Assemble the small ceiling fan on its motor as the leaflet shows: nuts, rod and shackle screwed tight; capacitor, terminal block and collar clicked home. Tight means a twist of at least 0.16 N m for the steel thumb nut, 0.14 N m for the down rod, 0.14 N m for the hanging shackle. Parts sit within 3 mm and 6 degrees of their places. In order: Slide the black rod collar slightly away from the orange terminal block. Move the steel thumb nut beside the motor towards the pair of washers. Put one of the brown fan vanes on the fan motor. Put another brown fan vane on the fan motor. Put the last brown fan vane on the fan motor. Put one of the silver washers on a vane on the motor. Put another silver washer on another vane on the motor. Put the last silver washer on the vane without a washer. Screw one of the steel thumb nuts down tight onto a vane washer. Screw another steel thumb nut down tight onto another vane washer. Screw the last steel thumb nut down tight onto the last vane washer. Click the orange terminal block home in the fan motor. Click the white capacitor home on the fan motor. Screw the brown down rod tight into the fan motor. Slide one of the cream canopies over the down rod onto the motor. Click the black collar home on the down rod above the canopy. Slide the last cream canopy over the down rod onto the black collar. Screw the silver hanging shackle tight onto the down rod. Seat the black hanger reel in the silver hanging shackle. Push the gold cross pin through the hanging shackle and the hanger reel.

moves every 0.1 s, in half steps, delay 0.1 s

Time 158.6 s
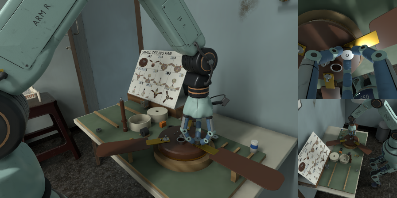C521 R531585385500600500451500413020t500482646i516508646m484509647e479459359

R500498500498564499500
R500498500500524500500
Rt500507497i491494496m508494496
Rt500506497i493495496m507495497
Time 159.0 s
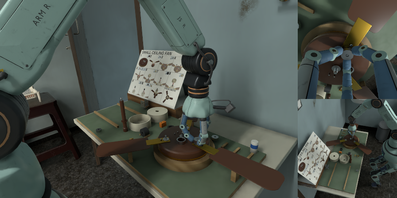C521 R531585385500600500422500438020t500481646i516509646m484508646e479459359

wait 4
R500496500
hold
hold
R500498500500490500500t500505498i494496497m506497497
R500498500500472500500t500502499i498499499m502499499
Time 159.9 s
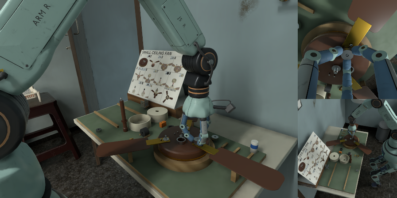C521 R531585385500600500424500436021t500481646i516509646m484508647e479459359

R499496502500438500500t500499500i501500500m499501500
R499496502500408500500t500497500i503501500m497502500
R500498500502394501500t500497500m498502500
R500502500502390501500
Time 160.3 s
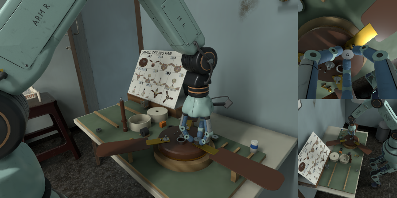C521 R531585385500600500464500407025t500479646i518510647m481509647e478458358

R500502500502390501500t500499500
R498500499500390500500i501501500m499501500
R498500499500390500500
R500500500502392501500
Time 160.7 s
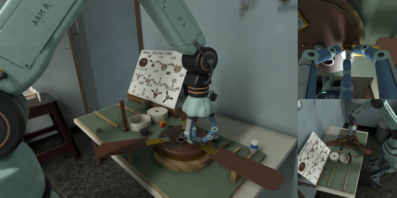C521 R531585385500600500544500410028t500478646i519511647m480510647e478458359

R500500500502392501500
R500500500502390501500
R500500500500390500500
R500500500500390500500
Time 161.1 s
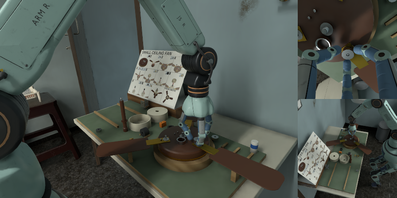C521 R531585385500600500596500471029t500478646i520511647m480511647e478458359

R500500500502392501500
R500500500502392501500
R500500500500390500500
R500500500500390500500
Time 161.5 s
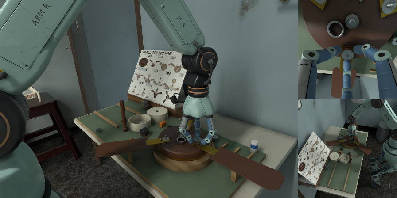C521 R531585385500600500581500558029t500478646i520511647m480511647e478458358

R500500500500392500500
R502500501500392500500
R500500500502390501500
R500500500502390501500
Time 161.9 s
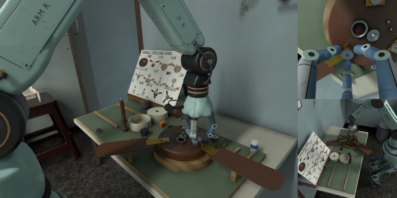C521 R531585385500600500523500597029t500478646i520511647m480511647e478458358

R500500500500390500500
R500500500500390500500
R500500500500390500500
R500500500500392500500
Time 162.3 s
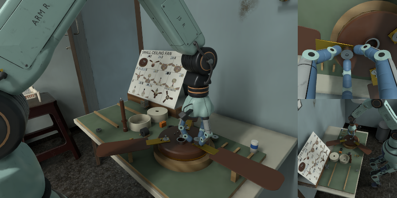C521 R531585385500600500445500584029t500478646i520511647m480511647e478458358

R500500500500390500500
R500500500500390500500
R500500500502390501500
R500500500502398501500
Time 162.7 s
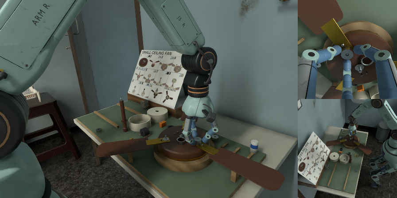C521 R531585385500600500401500516029t500478646i520511647m480511647e478458358

R500500500500438500500
R500500500500478500500
R500500500500496500500
hold
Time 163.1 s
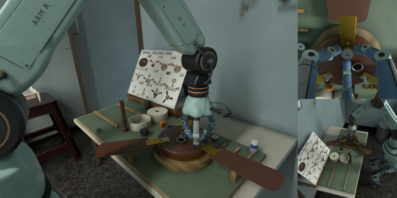C521 R531585385500600500402500478029t500478646i520511647m480511647e479458359

Rt500504501i496497500m506498500
R500500500500502500500
R501500498500506500500t500504500i496497500m506497499
R501500498500510500500t500501500i499500500
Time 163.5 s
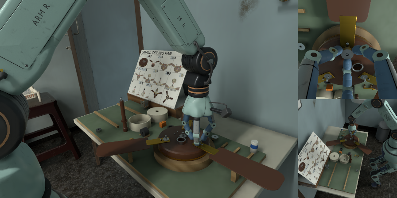C521 R531585385500600500402500481022t500481647i517510647m484510647e479458358

R500500500500518500500t500504498i495498498m505497497
R500500500500552500500t500507497i491495496m509494495
R501500498498590499500
R501500498498608499500t500507497i491495496
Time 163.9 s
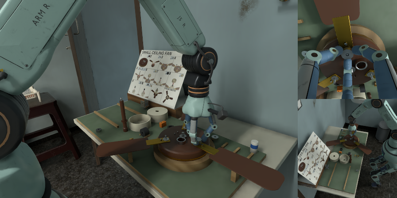C521 R531585385500600500404500528021t500482647i516509647m485510647e479458359

R500500500500608500500t500508497i490495495m510493495
R500500500500610500500t500508496i489494494m511492494
R500500500498610499500t500509496
R500498500498610499500
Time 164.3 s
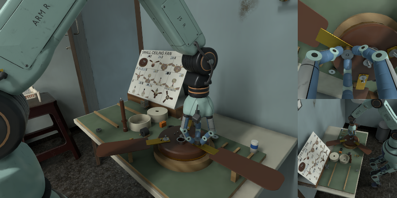C521 R531585385500600500446500584020t500482646i516509646m485509647e479458359

R500498500500610500500
R500500500500610500500
R500498500500610500500
R500498500500610500500
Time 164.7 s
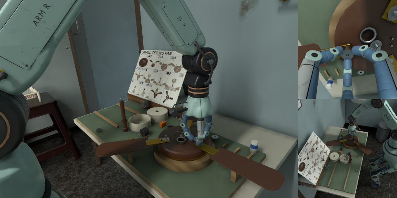C521 R531585385500600500535500594020t500482646i516509646m485509647e479458358

R498498499498612499500
R500498500498610499500
R500498500500610500500
R500498500500610500500
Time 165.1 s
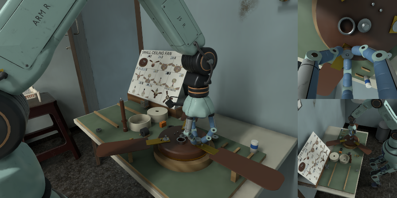C521 R531585385500600500588500547020t500482646i516509646m485509647e479458359

R500498500500610500500
R500498500500610500500
R500498500498610499500
R500498500498610499500
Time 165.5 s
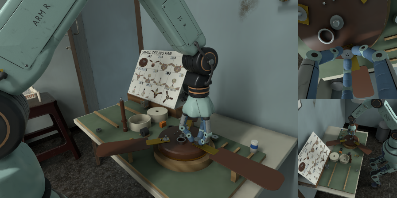C521 R531585385500600500595500468020t500482647i516509646m485509646e479459359

R500498500500610500500
R500498500500612500500
R500498500498610499500
R500498500498608499500
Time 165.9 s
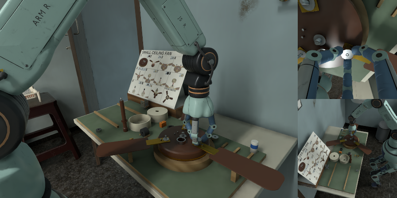C521 R531585385500600500540500409020t500482646i516509646m485509647e479459358

R500498500498610499500
R500498500500610500500
R500498500500610500500
R500498500498610499500
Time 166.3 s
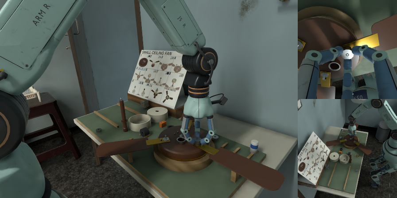C521 R531585385500600500460500408020t500482646i516509646m485509647e479458358

R500498500498602499500
R500498500500564500500
R501498498500524500500
hold
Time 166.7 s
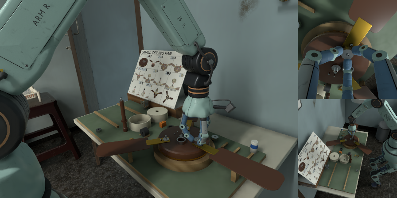C521 R531585385500600500421500438020t500482646i516509646m485509647e479458358

hold
R500498500500488500500t500507497i492495496m508494496
R500498500500472500500t500502499i497498499m503498499
R500498500500438500500t500499500i501500500m499501500
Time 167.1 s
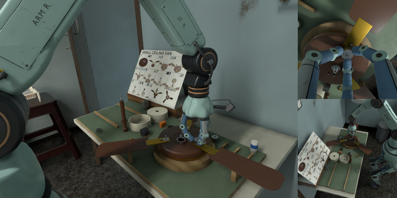C521 R531585385500600500428500431021t500482647i516510646m484509647e479458358

R500498500500408500500t500497500i503501500m498502500
R500500500500394500500t500497500i503501500m498502500
R500500500502392501500
R500500500502392501500m498501500
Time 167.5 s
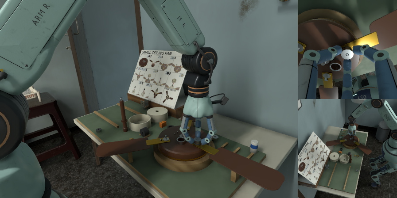C521 R531585385500600500504500400027t500478647i519511647m481511647e479458358

R500500500500390500500t500499500
R500500500500392500500
R500500500502392501500
R500500500502390501500
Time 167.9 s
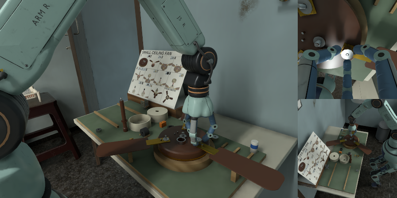C521 R531585385500600500569500427029t500477647i519511647m480511647e479458358

R500500500500390500500
R500500500500390500500
R500500500502390501500
R500500500502390501500
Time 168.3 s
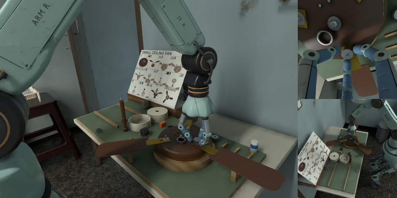C521 R531585385500600500600500501029t500477647i519511647m480511647e478458358

R500500500500392500500
R500500500500392500500
R500500500500390500500
R500500500500390500500
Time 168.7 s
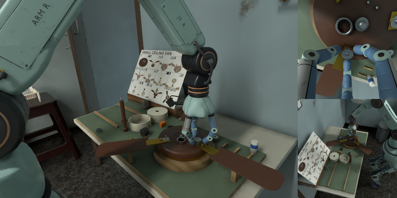C521 R531585385500600500560500580029t500477647i519511647m480511647e478458358

R500500500500390500500
R500500500500390500500
R500500500499392502500
R500500500499390502500
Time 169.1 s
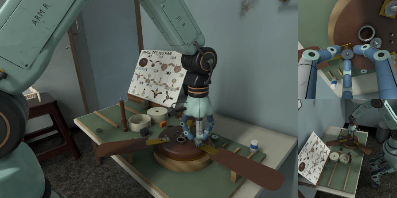C521 R531585385500600500493500600029t500477647i519511647m480511647e478458359

R500500500502390501500
R500500500502390501500
R500500500500390500500
R500500500500390500500
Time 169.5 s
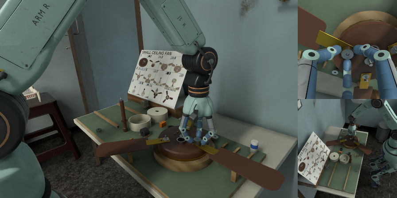C521 R531585385500600500422500563029t500477647i519511647m480511647e479458359

R500500500502392501500
R500500500502392501500
R500500500500398500500
R500500500500436500500
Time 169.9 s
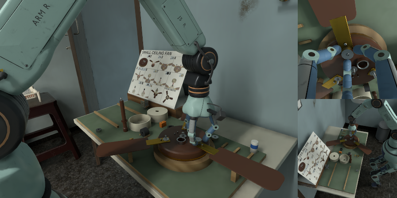C521 R531585385500600500401500489029t500477647i519511647m480511647e479458359

R500500500500476500500
hold
hold
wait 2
R500502500
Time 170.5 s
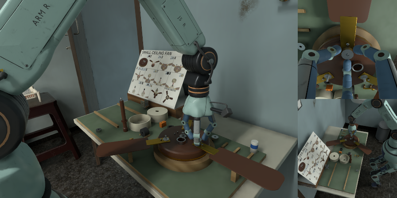C521 R531585385500600500402500478029t500477647i519511647m480511647e479458359

hold
hold
hold
R497500500500502500500t500505500i495498500m506497500
R497500500500506500500
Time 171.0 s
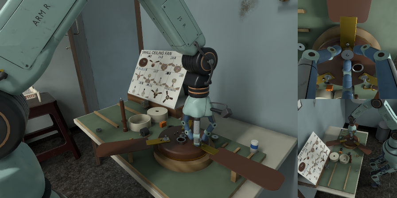C521 R531585385500600500402500479027t500478647i519511647m481511647e479459359

R500500500500508500500t500505500i495497500
R500500500500518500500t500500499i500499499m503498499
R500500500500554500500t500504498i495497497m505497497
R500502500500590500500t500508497i491495495m509494495
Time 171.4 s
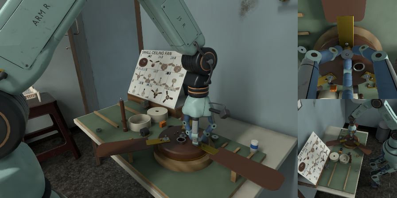C521 R531585385500600500400500499022t500480647i517509647m485509647e479458359

R501500498498606499500t500510496i489495495m510493494
R501500498498608499500t500510496i488494495m511492494
R500500500500608500500
R500500500500610500500
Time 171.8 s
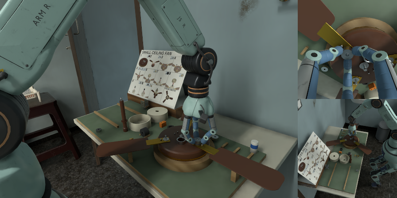C521 R531585385500600500430500571020t500481647i515510646m485509647e479459359

R500500500498610499500
R498500499498612499500
R498500499500610500500
R498500499500608500500
